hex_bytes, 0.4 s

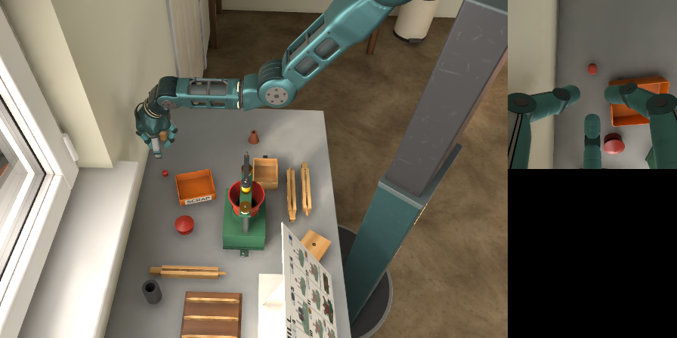R -254 912 816, 0 100 0, 93 0 -37, 31, tips 0 -24 152, 20 12 152, -20 12 152. Base. Camera 1042, 2 78 63, 100 -3 0

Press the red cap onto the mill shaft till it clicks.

801803A0C800800800CA2800800800800800800800800800800800800
